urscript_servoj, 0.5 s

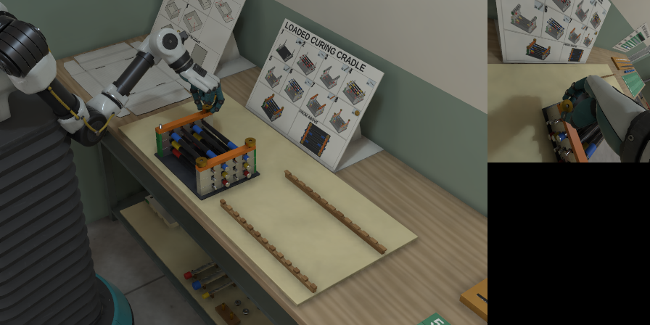R joints 25 -7 96 -39 -98 51, 504 -281 121, 0 0 -100, 47 -88 0, 22, tips 12 28 124, 25 64 125, 6 65 126, -10 43 56, -22 42 51. Torso joints 348. Base. Camera -695 -1428 1138, 62 52 -59, 64 -77 0
servoj([0.4430, -0.1189, 1.6676, -0.6883, -1.7030, 0.8892])
rq_move(198)
set_thumb([0.012, 0.028, 0.124])
set_index([0.025, 0.064, 0.125])
set_middle([0.006, 0.065, 0.126])
set_ring([-0.010, 0.043, 0.056])
set_little([-0.022, 0.042, 0.051])
set_torso([0.348])
set_base([0.000, 0.000, 0.0000])

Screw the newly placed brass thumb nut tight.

servoj([0.4442, -0.1192, 1.6649, -0.6908, -1.7061, 0.8931])
rq_move(158)
set_thumb([0.015, 0.021, 0.124])
set_index([0.024, 0.071, 0.125])
set_middle([0.006, 0.072, 0.125])
set_ring([-0.010, 0.042, 0.061])
set_little([-0.022, 0.041, 0.055])
set_base([0.000, 0.000, -0.0001])
